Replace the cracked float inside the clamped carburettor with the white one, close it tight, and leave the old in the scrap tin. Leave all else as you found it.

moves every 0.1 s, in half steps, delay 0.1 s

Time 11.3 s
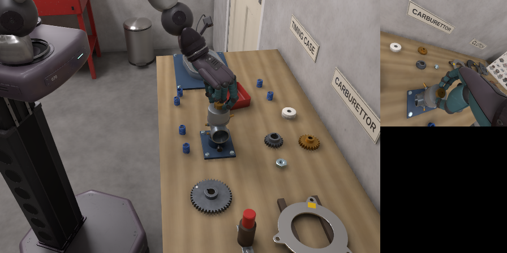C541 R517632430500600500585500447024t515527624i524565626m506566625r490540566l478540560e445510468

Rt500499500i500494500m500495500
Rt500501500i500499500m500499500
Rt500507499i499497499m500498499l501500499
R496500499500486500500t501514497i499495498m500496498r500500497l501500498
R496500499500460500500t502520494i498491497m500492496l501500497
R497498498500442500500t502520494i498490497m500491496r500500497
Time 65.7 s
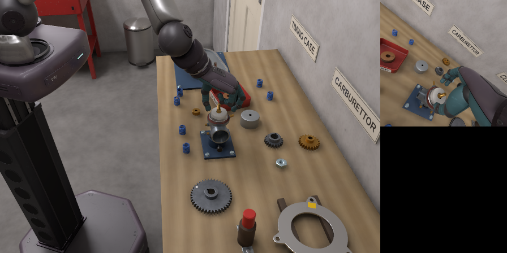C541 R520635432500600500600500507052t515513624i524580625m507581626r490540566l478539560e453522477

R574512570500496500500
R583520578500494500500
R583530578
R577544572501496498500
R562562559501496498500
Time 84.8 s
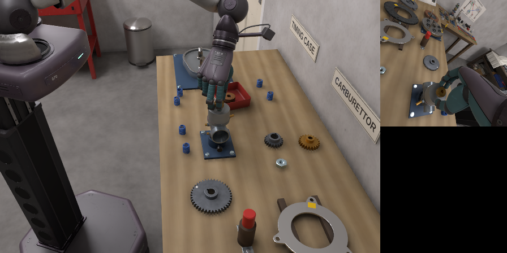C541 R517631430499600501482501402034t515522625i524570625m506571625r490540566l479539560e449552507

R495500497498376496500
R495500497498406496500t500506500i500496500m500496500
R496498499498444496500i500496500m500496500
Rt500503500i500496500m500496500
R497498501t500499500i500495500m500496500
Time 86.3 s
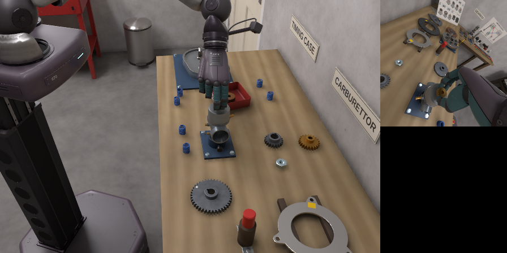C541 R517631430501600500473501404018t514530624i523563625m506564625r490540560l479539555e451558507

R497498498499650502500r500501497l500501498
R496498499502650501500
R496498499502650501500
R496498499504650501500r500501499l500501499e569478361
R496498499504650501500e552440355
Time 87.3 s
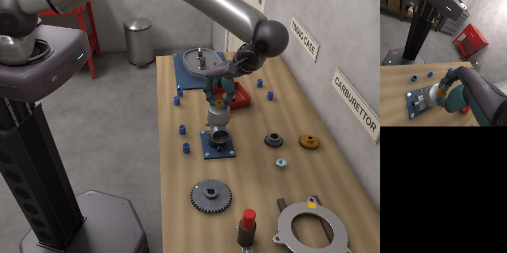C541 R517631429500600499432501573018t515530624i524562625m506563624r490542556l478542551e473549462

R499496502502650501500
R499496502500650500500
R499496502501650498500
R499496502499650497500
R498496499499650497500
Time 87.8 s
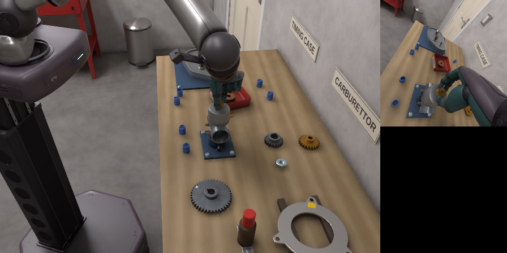C541 R517631430500600500536500593018t515529624i524562625m506562624r490542556l478542551e468536462

R498496499500650500500t502518495m500495498r500501499e438448584
R498496499500648500500
R498496499498646499500
R498496499498642499500e428478596
R496498499497626501500
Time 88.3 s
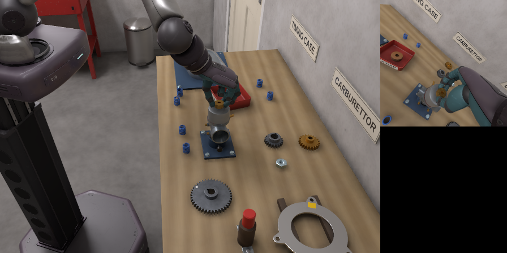C541 R517631430499600501600500510018t515529624i524561625m506563624r490543556l478542551e455525479

R497496498497600501500e455494559
R498496499496574499500t502513496i499495498
R498498499497528498500t501504499i500497499m500497499e487506523
R498498499497484498500t500498500i500500499m500501500
R498498499498446499500t500496500i500502500m500502500
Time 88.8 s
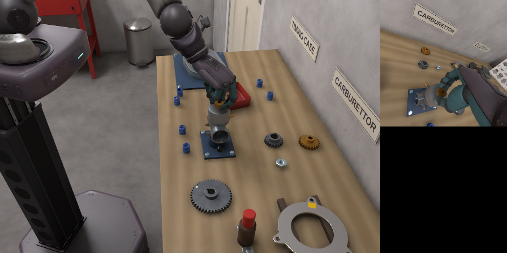C541 R517631430500600501589500454019t514529624i524563625m506564625r490543556l478542551e446523490

R498498499500414500500t500495500i499504500m500504500e539518470
R499496497500392500500t500494500i499508500m500507500r500499502l500500502
R499494497501372498500t500496500r500498506l500499504
R498492496501360498500i500504500m500503500r500499505e570526407
R497494498501352498500r500499503l501498505e570536404
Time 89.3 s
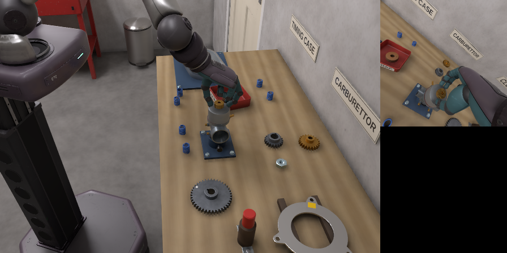C541 R517631430499600499597501523033t514523624i523571625m506572625r490541559l478541554e454526482

R497496498501350498500m500499500r500498504l501499503
R494498498502350501500
R493498496502350501500l500500502
R493498496502350501500r500500502e548566445
R495498497502350501500e542572465
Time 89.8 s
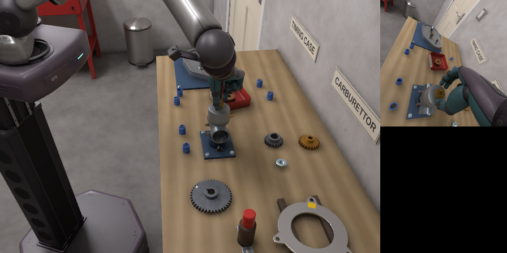C541 R517631430501600499523501597033t514522624i524571625m506571625r490539564l478540558e467535464

R495500497501350503500r500501501
R497500498499350502500r500501501l501500501
R497500498499350502500
R498498499499350502500l501499501
R498498499499352502500
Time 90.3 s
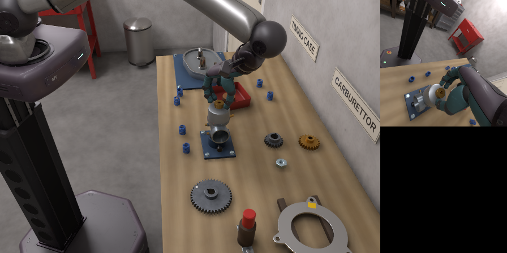C541 R517631430501600500422501563033t514522624i524571625m506571625r490540566l479540560e473548462

R498498499500352500500e482520586
R498498499500352500500
R498498499500350500500e449506626
R497498498497350501500e432528649
R497498498497348501500e416544658
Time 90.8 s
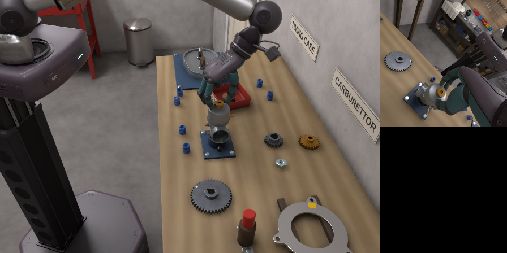C541 R517631430500600502414501449033t514522624i524571625m506571625r490540566l479539560e465552486

R498496499497348498500e405538646
R498492499497348498500e399504618
R498494496498350496500e409456577
R496496495498352496500t501504500i500496500m500496500
R496498495498372496500
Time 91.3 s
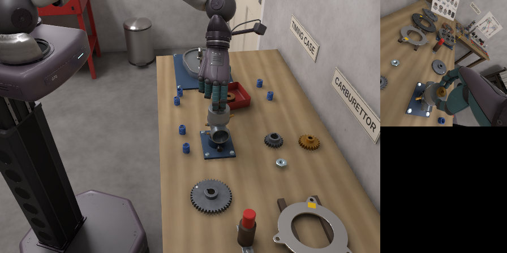C541 R517631430499600502498502400033t514523624i524571625m506571625r490540566l479539560e450554507

R495500497498396496500t500504500i500496500m500496500
R496498499498434496500t500504500i500496500m500496500
R496498499498466496500i500496500m500496500
Rt500504500i500496500m500496500
Rt500498500i500496500m500498500
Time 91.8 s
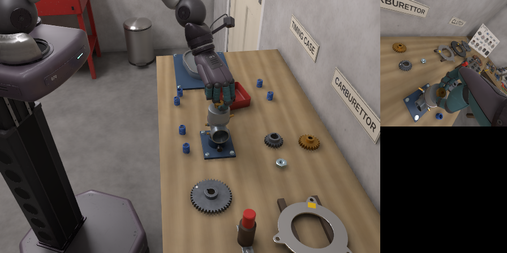C541 R517631430500600500555500416022t515528624i524564625m506565625r490540566l479539560e444532500

Rt500501500i499500500m500499500
Rt500507498i499498499m500497498r500500499l500500499
R497498498500514500500t501513497i499495498m500494498r500500497l500500497
R497498498500538500500l501500497
R498498499500572500500r500500497
R498498499500608500500i499495499r500500497l501501497
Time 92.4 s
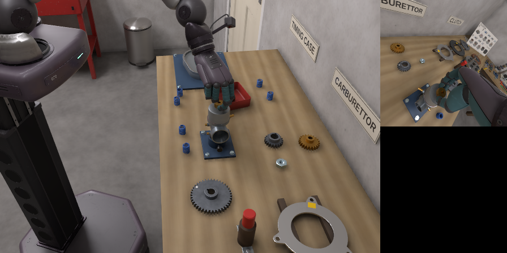C541 R517631430500600500544500410019t515529624i523563625m507564625r490540563l479539557e444540506

R498498499500632500500
R498498499500646500500t501512496i499494498m499493497r500500497
R497498498500650500500t502514496i499493498m499492497r500500497l500500498
R497498498499650502500t502515495i499492497m500491496l500500498
R497498498502650501500t502515496i499492498r500501497l500500498
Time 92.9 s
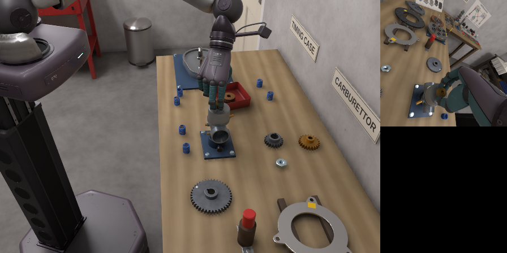C541 R517632430501600500458501409018t515530624i523563625m506564625r490540560l479540554e454561505

R497498498502650501500l500501498
R497498498504650501500e572486363
R497498498504650501500e557448354
R497496498504650501500r499501499l500501499e539420353
R498496499503650499500e521412366
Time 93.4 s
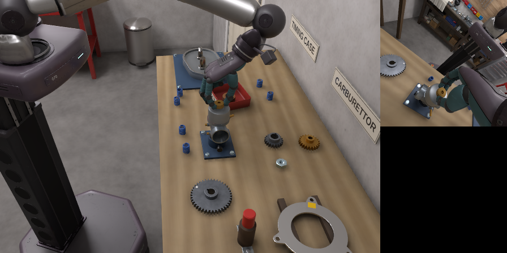C541 R517632429501600499400501497018t515530624i524562625m507563625r490541557l479541552e471562479

R497496501503650499500e503418397
R499496502503652499500t503516495m499493498r500502499
R499496502504652498500
R500496500502652497500
R500496500502652497500
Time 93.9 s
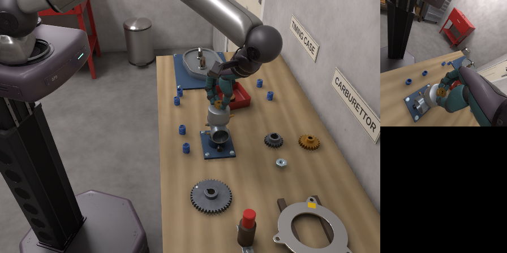C541 R517632429499600499463501593018t515529624i524562625m506563625r490543556l478542551e471543460

R500496500501650498500
R498496499501650498500e456438550
R498496499501650498500
R498496499501650498500
R498496499500650500500e434458593
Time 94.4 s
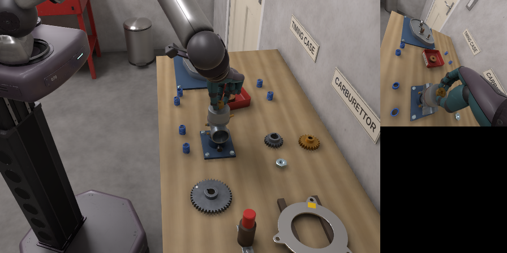C541 R517632430500600500568500574018t516529624i524562625m506562625r490543556l478542551e462529470

R498496499498648499500
R497498501498644499500
R497496501498632499500e433484585
R496498499498608499500e448492564
R496496499497584501500t502516495i499494498e464494541
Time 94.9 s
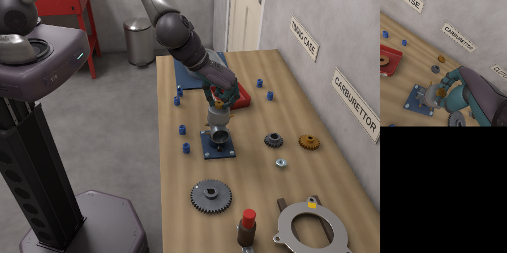C541 R517632430499600501597501477018t515530624i524562625m506563625r490543556l478542551e448524488

R498496499498544499500t501507498i499497499m500497499
R498498499498498499500t500499500i500499500m500499500e499502504
R498498499498458499500t500497500i500501500m500502500e516512494
R498498499498422499500t500495500i500504500m500504500
R500496500498396499500t500493500i500507499m500507499r500498502l500499502
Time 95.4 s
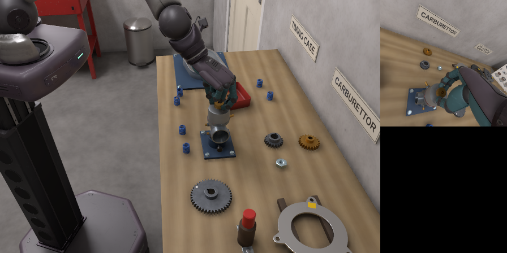C541 R517632430500600501592501461021t515528624i524564626m506564626r490543556l478542551e447524490

R501496498499376497500t500495500m500507499r500499504l500499503e561518428
R499494497501362498500t500498500i500504500m500504500r500497505l501497504
R498494496501354498500r500499506l501499505e570532404
R495496497502352501500m500499501
R494498498502350501500m500499500r500500504l500500503
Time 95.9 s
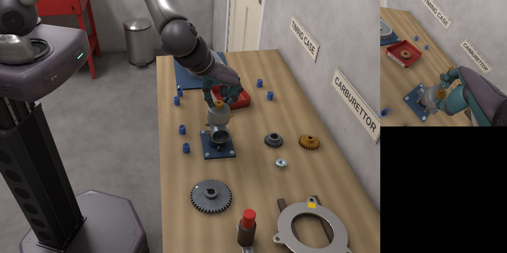C541 R518631430500600499582500557034t515523624i524571625m506572625r490540562l479539556e462530472

R494498498502350501500
R493498496502350501500r500500502l500500502e548564441
R494498494502350501500r500500502e542568458
R495500497501350503500e535570475
R497500498499350502500
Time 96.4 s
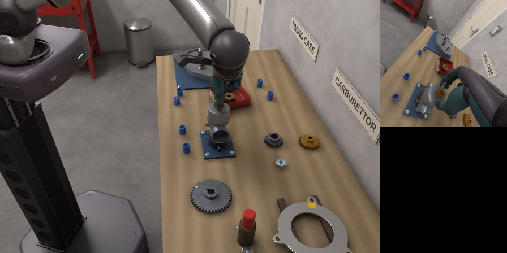C541 R517631430501600500496501600033t515523624i524571625m506571625r490540565l478539559e470540461

R497500498499350502500
R497498498500350500500e509538527
R498498499500352500500
R498498499500352500500
R498498499499350502500
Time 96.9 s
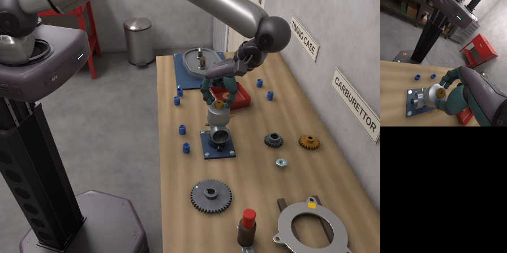C541 R517631430501600500409501540033t515523624i524571625m506571625r490540566l478539559e473550465

R498498499499350502500e456510622
R498498499499350502500e437532652
R498498499498350499500e418554669
R498496499497350498500e408540652
R499494497497348498500e400516628
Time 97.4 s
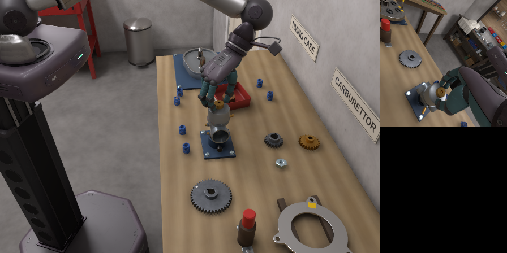C541 R517632430500600502423501436033t515523624i524571625m506571625r490540566l478539559e463554491

R498494496497348498500
R496494495498350496500m500499500
R495496497498364496500t500504500i500496500m500495500
R495500497498386496500
R497500498498422496500i500496500m500495500
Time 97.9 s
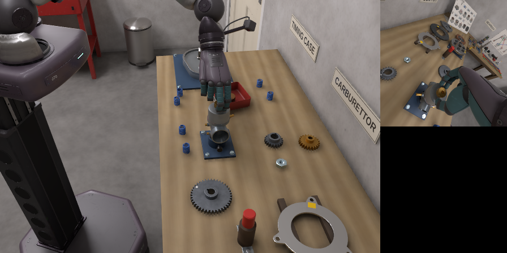C541 R517631430499600501523502403031t515523624i524570625m506569625r490540566l478539559e446544507

R497498498498458496500t500503500i500496500m500495500
Rt500503500i500496500m500495500
Ri500495500m500495500
Rt500498500i500495500m501500500
Ri500498500m500500499
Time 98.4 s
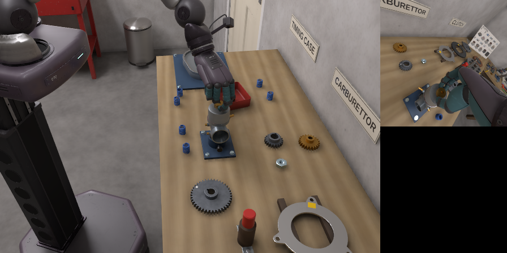C541 R517632430500600500555500416021t516528624i524564625m506563626r490540566l478539559e444531499

R497500501500508500500t500506499i499498499m500496498r500500499
R497500501500530500500t501513497i499495498m499492497r500500497l501500497
R497498501500560500500t501517496i499493498m500490497
R498498499500598500500t501511498i499495499m500493498r500500497
R498498499500626500500i499495498r500500497l501500498
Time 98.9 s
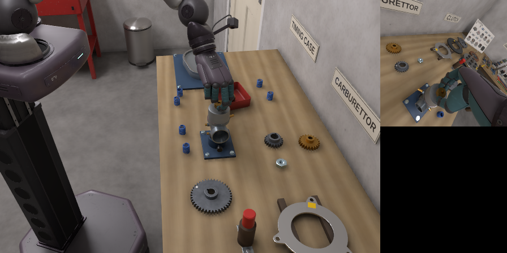C541 R517632430500600500542500409018t515529624i524562625m506563625r490540564l479539557e444538505

R498498499500642500500t501511497i499494498m499492497r500500497l501500498
R498500499500648500500t502512496m499491496r500500497l500500498
R498498499500650500500t502514496i499493498m500490496r500500497l500500498
R496498499500652500500t502514496i499492498l500500498
R497498501502650501500m500490496r500501497l500501498
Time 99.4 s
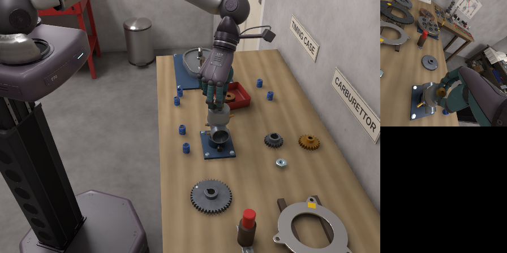C541 R517632430501600500445500416018t515530624i524563625m506563626r490540560l479540554e457561502

R498498499502650501500l500501498
R497498498503650502500e564464355
R497498498504650501500e546430353
R498496499504650498500r499501499l500501499e527408360
R498496499504650498500e508414386
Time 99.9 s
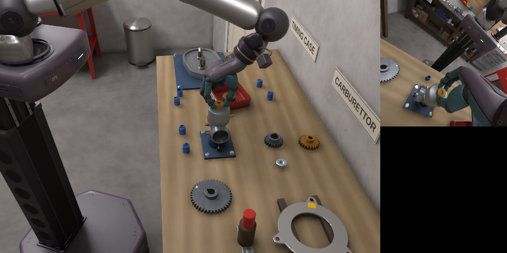C541 R517632430500600499401500512018t516529624i524562625m506562625r490541557l479541552e472559475

R498496499503652499500
R498496499503652499500t501516495r500502499
R498496499503652499500
R498496499501652498500
R498496499501650498500
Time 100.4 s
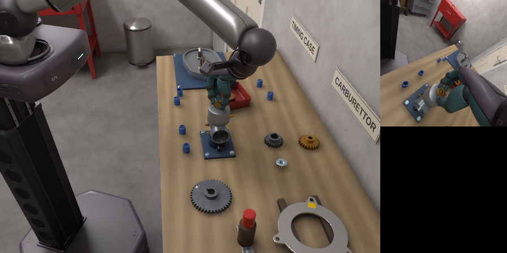C541 R517632430500600499468500595018t515529624i524562625m506562625r490543556l478542551e472544460

R498496499501650498500
R498496499501650498500
R498496499500650500500e442446577
R498496499498650499500
R498498499498648499500
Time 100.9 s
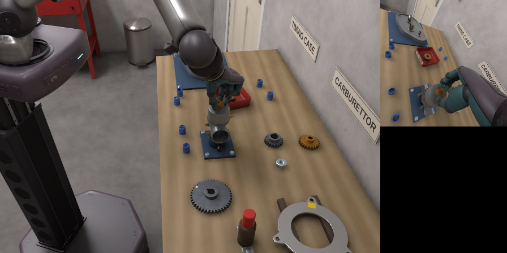C541 R517632430500600500571500570018t515528624i524561625m506561625r490543556l478542551e462530468

R497496498498644499500e430474600
R496496499498638499500
R496498499498616499500e445494574
R496498499498590499500e459494548
R497496501498556499500t502509498i499496499m500494498
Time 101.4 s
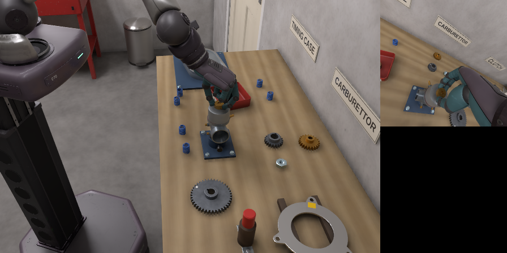C541 R517632430500600501595501467018t514529624i524562625m506562625r490543556l478542551e447524489

R499498502498510499500t500501500i500499500m500498500e496500507
R502498501497468501500t500497500i500501500m500501500
R502498501497428501500t500496500i500503500m500503500
R502496501498398499500t500493500i500508499m500508499r500499501l500499501e545520460
R500494500501378498500t500495500m500508499r500499502
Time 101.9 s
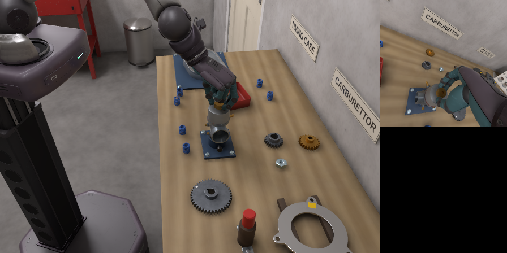C541 R517632430499600500595501469022t515527624i524564626m506565626r490543556l478542551e448525489

R499494497501364498500t500498500i499505500m500505499r500498506l500499504
R499494497501356498500m500501500r500499504e570530404
R498496496501350498500r500497505l501499506
R495498497502350501500r500498504
R495498497502350501500l501499504
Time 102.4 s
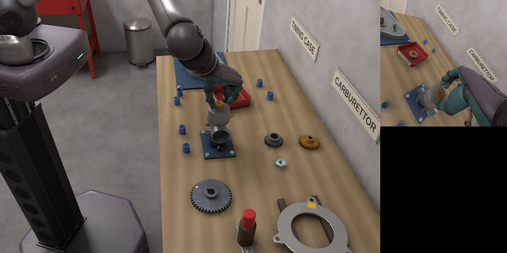C541 R518631430500600499579500562033t515522624i523571625m506571625r490541561l478540555e461530473

R495498497502350501500e551564440
R495498497502348501500r500501501
R495498497502348501500r500501501l500500501
R495500497501350503500r500501501
R495498497499352502500r500501501
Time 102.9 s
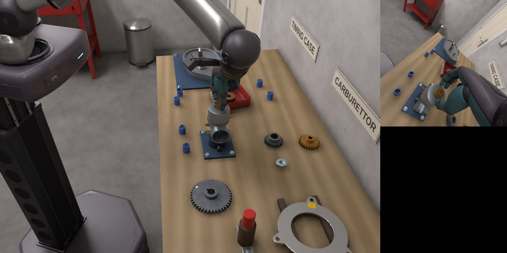C541 R518631430501600500467500594033t515523624i523571625m506571625r490540565l479539559e472545460

R497498498500352500500
R498498499500350500500
R498500499500350500500
R498500499499350502500e474518598
R498498499497350501500
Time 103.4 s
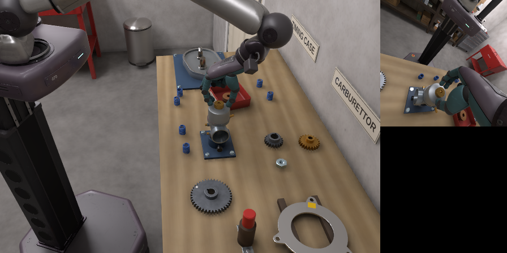C541 R517631430501600500403501523033t515523624i523571625m506571625r490540566l479539560e473551467

R498498499497350501500e440522643
R497498501498350499500e422542659
R498496499498350499500e408542655
R498494499498350499500e404518629
R498492496497350498500e406482596
